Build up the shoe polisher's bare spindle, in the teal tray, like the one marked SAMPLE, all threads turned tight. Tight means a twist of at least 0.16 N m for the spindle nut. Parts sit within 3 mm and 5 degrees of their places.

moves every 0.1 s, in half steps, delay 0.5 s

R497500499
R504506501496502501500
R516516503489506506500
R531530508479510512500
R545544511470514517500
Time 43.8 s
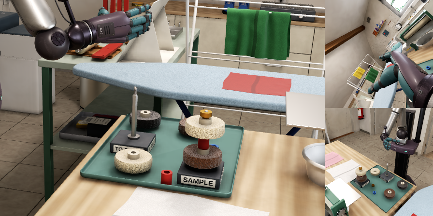C520 R480558590520486597597490479096t515488623i521606624m504606625r487607622l472604602e397498561

R552554515464516519500
R559560517461518523500
R562562518459518523500
R563562520458518524500
R563562520458518524500
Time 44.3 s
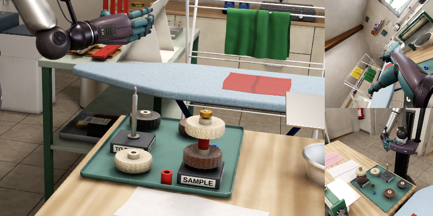C520 R482561591522491597597492477096t515488623i521606624m504606625r487607622l472604602e397498561

R563564520458520524500
R564564519457520522500
R564564519457520522500
R565564521458520524500
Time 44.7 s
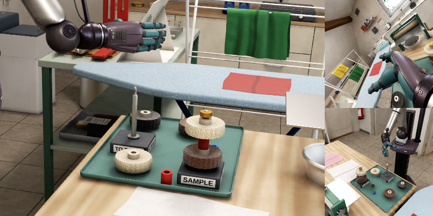C520 R493572594531515594595498469096t515488623i521606624m504606625r487607622l472604602e397498563

R565564521459520523500
R563564522459520523500
R563566522459518523500
R559566523459518523500
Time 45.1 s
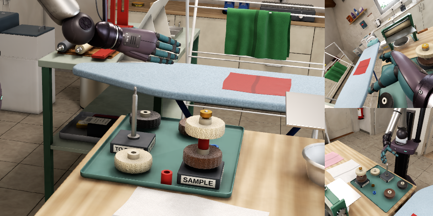C520 R503583596536540584591502460096t515488623i521606624m504606625r487607622l472604602e401499565

R556568524459518523500
R542564523463516520500
R529554521468514516500
R516538514478510510500
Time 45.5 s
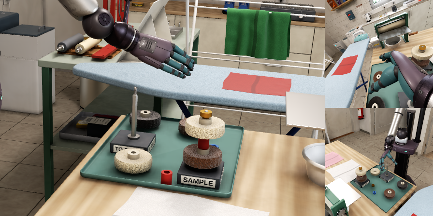C520 R514594599538561569586502450096t515488623i521606624m504606625r487607622l472604602e408502572

hold
hold
hold
R499500498
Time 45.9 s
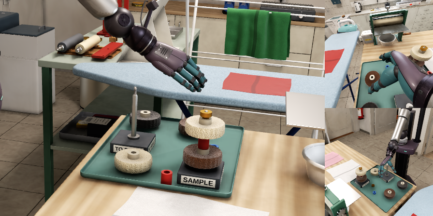C520 R522605602535578551581502442096t515488623i521606624m504606625r487607622l472604602e414508589

hold
hold
hold
hold
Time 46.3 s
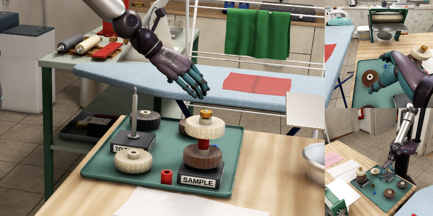C520 R523609603534583544579500439096t515488623i521606624m504606625r487607622l472604602e415511596

R497496497
R496496495
hold
hold
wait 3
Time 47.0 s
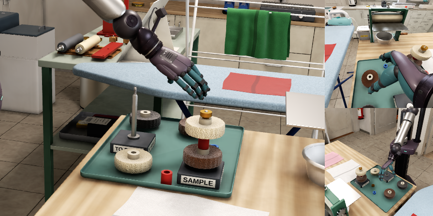C520 R523609603534583544579500439096t515488623i521606624m504606625r487607622l472604602e415511596

Ri501500500r500489501l500498501
Ri502500500m501500500r500458494l502476507
Ri502500500m502500500r502437467l506446496
Rm502500500r503451448l507440468
Rl505463455
Rl501490466
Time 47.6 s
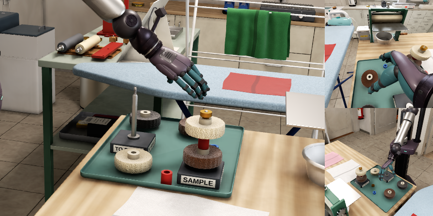C520 R523609603534583544579500439096t515488623i521606624m504606625r488604622l472604603e415511595

Rl500500486
Rr500500498l500502495
R503514501r500501496l500501497
R509538507
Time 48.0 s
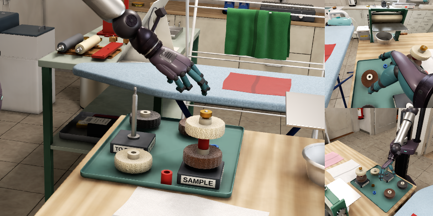C520 R523609603534583544579500439096t515488623i523606624m506606625r490540580l478541585e415511595

R516570515498500501500r500500498
R523596522r500500499
R521604522
R518596519
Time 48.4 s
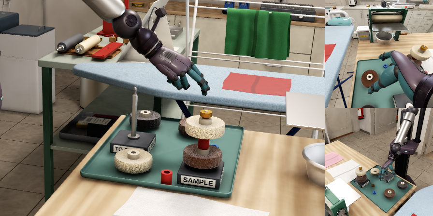C520 R523609603534583544579500439096t515488623i523606624m506606625r490540569l478539561e415511596

R511570513
hold
hold
hold
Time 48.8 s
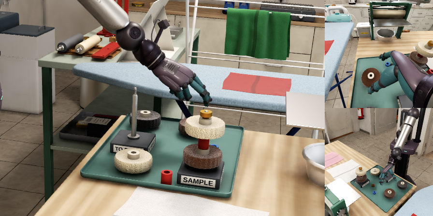C520 R527622606533584543579500439096t515488623i523606624m506606625r490540566l478539560e422519603

hold
hold
hold
R503514503
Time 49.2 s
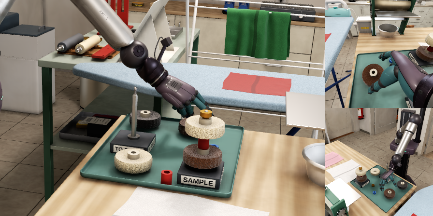C520 R528631608534584543579500439096t515488623i523606624m506606625r490540566l478539560e427525608

R506530506502500499500
R510544509e520542527
R510548509
R508544510
R505538509
R504526505
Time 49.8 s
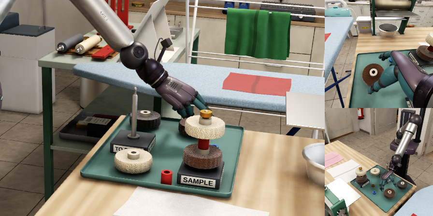C520 R528631608534584543579500439096t515488623i523606624m506606625r490540566l478539560e427526608

hold
hold
R499500498t500505501i500493501m500495500
Ri500492501
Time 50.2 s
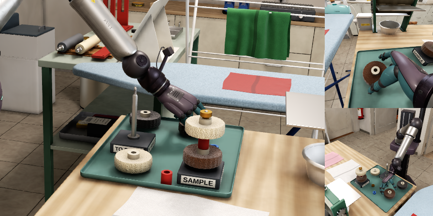C520 R530639610534583544579500439096t515488623i523606624m506606625r490540566l478539560e430533613

Rt500505501i501493501m500495500
Rt500506500i501495500m500495500
Rt500506500i500495500m500495500
Rt500501500i500501500m500495500
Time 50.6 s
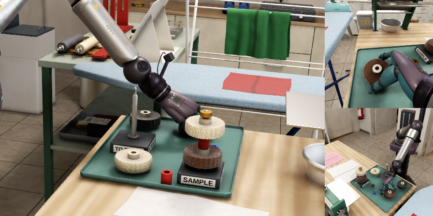C520 R531641611534583544579500439096t515488623i523606624m506606625r490540566l478539560e431535614

Rm500495500
Rt500508501i500496500m500498500
Rt500520502i499490501m500494500r500500497l501500498
Rt501530501i499486501m500489500
